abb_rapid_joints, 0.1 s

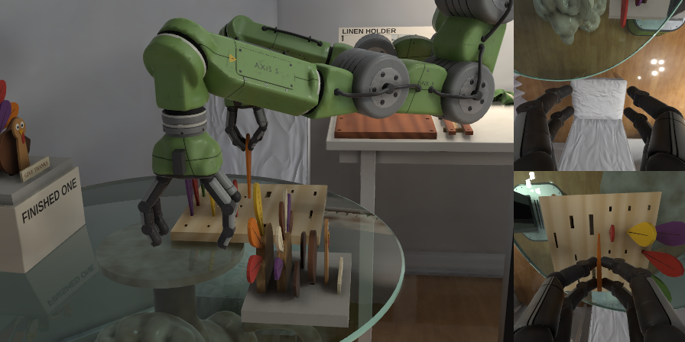R joints -2 -4 79 32 55 -140 56, 535 -175 190, -4 2 -100, 100 0 -4, 0, tips 18 -8 146, 18 8 146, -18 8 146, -18 -8 146. L joints 36 17 71 22 57 -143 20, 503 502 259, 0 0 -100, -100 0 0, 79, tips 18 48 147, 18 -47 147, -18 -47 147, -18 47 147. Torso joints 729. Base. Camera 267 1365 651, 15 -93 -32, -99 -15 -3
T_ROB_R: MoveAbsJ [-2.2,-3.9,78.7,31.6,54.8,-139.7,56.1], vmax, fine, tool0;
T_ROB_R: g_MoveTo 0.4;
T_ROB_R: Set_thumb [18.4,-8.2,146.1];
T_ROB_R: Set_index [18.4,8.3,146.3];
T_ROB_R: Set_middle [-18.4,8.2,146.4];
T_ROB_R: Set_ring [-18.4,-8.3,146.3];
T_ROB_L: MoveAbsJ [36.0,17.5,71.2,22.0,56.7,-143.1,20.2], vmax, fine, tool0;
T_ROB_L: g_MoveTo 78.9;
T_ROB_L: Set_thumb [18.5,47.7,147.0];
T_ROB_L: Set_index [18.4,-47.2,146.6];
T_ROB_L: Set_middle [-18.4,-47.4,146.9];
T_ROB_L: Set_ring [-18.4,47.4,146.9];
Set_torso [728.8];
Set_base [0.0,0.0,0.0];

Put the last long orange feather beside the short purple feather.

T_ROB_R: MoveAbsJ [0.5,-11.4,83.5,33.4,63.7,-137.1,54.8], vmax, fine, tool0;
T_ROB_R: g_MoveTo 0.0;
T_ROB_R: Set_thumb [18.4,4.5,139.9];
T_ROB_R: Set_index [18.4,-9.5,137.1];
T_ROB_R: Set_middle [-18.4,-9.4,137.4];
T_ROB_R: Set_ring [-18.4,10.3,137.1];
T_ROB_L: MoveAbsJ [36.1,17.4,71.3,22.0,56.7,-143.1,20.2], vmax, fine, tool0;
T_ROB_L: g_MoveTo 79.8;
T_ROB_L: Set_thumb [18.4,47.2,147.0];
T_ROB_L: Set_index [18.4,-48.1,146.5];
T_ROB_L: Set_middle [-18.4,-47.7,146.9];
T_ROB_L: Set_ring [-18.4,47.1,146.7];
